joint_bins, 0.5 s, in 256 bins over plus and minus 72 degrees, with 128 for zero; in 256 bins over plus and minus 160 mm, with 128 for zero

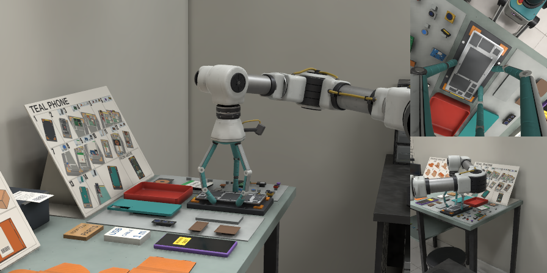R joints 105 41 -83 98 -87 99 148, 559 -122 23, -1 0 -100, 1 100 0, 82, tips 0 -65 199, 32 24 199, -30 24 199. Torso joints 186. Base. Camera 153 1343 476, 30 -94 -19, -95 -30 0

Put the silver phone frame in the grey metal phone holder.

128 128 128 128 128 128 128 177 128 119 128 148 137 128 107 138 128 128 128 128 128
